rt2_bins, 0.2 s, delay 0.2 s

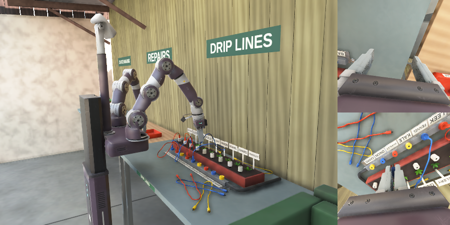R 422 -268 224, 10 -3 -99, 37 93 1, 11. L 323 433 155, 0 0 -100, 0 100 0, 94. Base. Camera -391 -1460 636, 45 88 -17, 89 -46 -4

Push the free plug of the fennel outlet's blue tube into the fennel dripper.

0 144 123 117 123 113 129 255 128 128 128 128 128 128 0 128 128 128
